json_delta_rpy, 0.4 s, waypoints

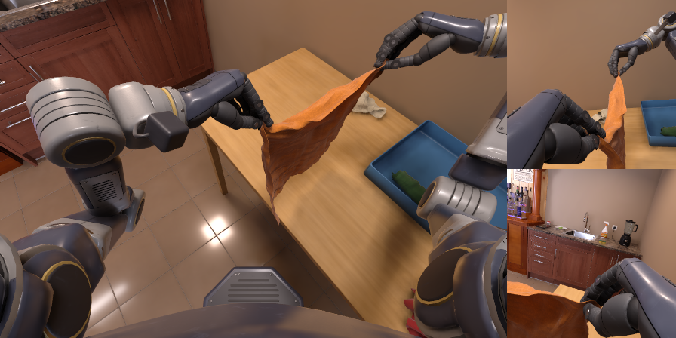R 499 -259 1240, -2 62 -78, 74 53 40, 0, tips 15 48 121, 22 55 125, 4 55 125, -13 50 122, -27 51 109. L 350 -12 1241, 8 -61 -79, -81 42 -41, 0, tips 16 -48 123, 25 -52 126, 4 -45 124, -12 -46 122, -28 -49 110. Base. Head 0 60. Camera 101 -1 1522, 50 0 -87, 0 -100 0

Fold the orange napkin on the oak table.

{"right": {"position": {"x": 18.3, "y": -24.2, "z": -3.6}, "rotation": {"roll": -0.2, "pitch": -1.3, "yaw": 1.6}, "thumb": {"thumb_x": 3.3, "thumb_y": 17.1, "thumb_z": -8.7}, "index": {"index_x": -2.2, "index_y": -14.8, "index_z": -6.1}, "middle": {"middle_x": 1.0, "middle_y": -8.0, "middle_z": -3.0}, "ring": {"ring_x": 0.0, "ring_y": -0.5, "ring_z": 0.0}, "little": {"little_x": -0.1, "little_y": 0.4, "little_z": 0.0}}, "left": {"position": {"x": -11.8, "y": -32.6, "z": -3.9}, "rotation": {"roll": 0.1, "pitch": -1.1, "yaw": 0.0}, "thumb": {"thumb_x": 2.3, "thumb_y": -23.3, "thumb_z": -12.6}, "index": {"index_x": -6.4, "index_y": 17.4, "index_z": -7.6}, "middle": {"middle_x": 1.0, "middle_y": 5.6, "middle_z": -3.6}, "ring": {"ring_x": 0.0, "ring_y": -0.1, "ring_z": 0.0}, "little": {"little_x": 0.1, "little_y": 0.0, "little_z": 0.0}}, "base": {"forward": -0.8, "left": -0.3, "turn_left": 0.0}}
